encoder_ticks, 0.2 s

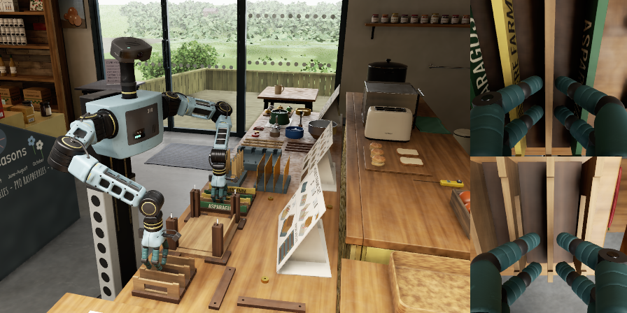R joints 96 62 -124 89 -86 61 -80, 476 -382 875, 0 0 -100, 26 -97 0, 16, tips 19 -16 131, 19 16 131, -19 16 131, -19 -16 131. L joints 66 58 -103 118 -118 68 -9, 358 211 821, 0 0 -100, 26 -97 0, 12, tips 19 14 131, 19 -14 131, -19 -14 131, -19 14 131. Torso joints 754. Base. Camera 1259 -1248 1676, -46 82 -35, 87 49 0
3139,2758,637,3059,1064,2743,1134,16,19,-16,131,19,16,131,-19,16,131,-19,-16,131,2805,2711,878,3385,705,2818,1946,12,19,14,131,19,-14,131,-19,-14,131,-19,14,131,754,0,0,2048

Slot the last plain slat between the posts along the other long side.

3138,2758,637,3059,1064,2743,1133,17,19,-16,132,19,16,131,-19,16,131,-19,-16,132,2805,2710,878,3385,706,2818,1947,3,19,9,131,19,-8,131,-19,-8,131,-19,9,131,754,0,0,2048
